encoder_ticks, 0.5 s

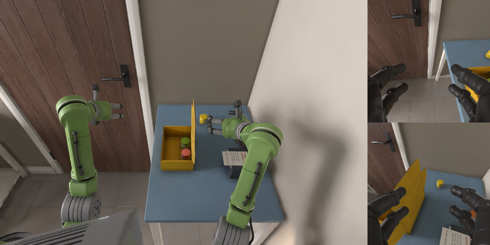R joints 18 4 87 63 79 -124 117, 608 -219 308, 80 34 -50, 39 -92 0, 70, tips 18 -43 147, 18 43 147, -18 43 147, -18 -43 147. L joints 4 15 79 62 52 -133 138, 642 220 285, 77 0 -64, 0 -100 0, 70, tips 19 43 147, 18 -43 147, -18 -42 147, -18 42 147. Torso joints 534. Base. Camera 33 -119 852, 71 5 -70, 9 -100 2
2256,2099,3043,2764,2949,633,3379,70,18,-43,147,18,43,147,-18,43,147,-18,-43,147,2088,2216,2949,2749,2640,532,3615,70,19,43,147,18,-43,147,-18,-42,147,-18,42,147,534,0,0,2048

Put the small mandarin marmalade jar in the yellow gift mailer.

2236,2177,2918,2698,2753,661,3381,70,18,-43,147,18,43,147,-18,43,147,-18,-43,147,2089,2220,2956,2738,2641,531,3616,70,19,43,147,18,-43,147,-18,-43,147,-18,43,147,531,0,0,2048
